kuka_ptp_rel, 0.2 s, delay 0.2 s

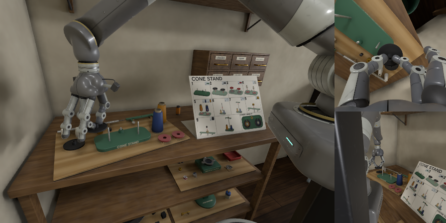R joints 4 48 10 76 -27 65 -98, 724 23 909, 1 0 -100, 3 100 0, 11, tips 0 -19 175, 30 96 176, 0 15 178, -30 96 176. Torso joints 755. Base. Camera 347 447 1170, 24 -89 -38, -96 -28 5

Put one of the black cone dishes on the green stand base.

PTP_REL {A1 1.21, A2 0.12, A3 0.08, A4 1.05, A5 0.42, A6 -1.26, A7 -0.67}
GRIP(0.0)
